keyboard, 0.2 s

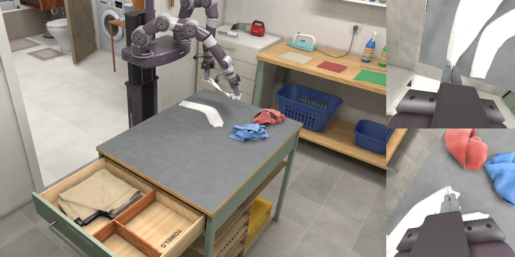R 311 919 1924, 41 91 7, 15 0 -99, 3. L 131 921 2149, 0 100 0, -46 0 -89, 5. Base. Camera 1911, 2 52 85, 100 -4 0

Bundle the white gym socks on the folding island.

R> a9 f3 s9 q1 j1 x3 L> a12 f3 s12 z2
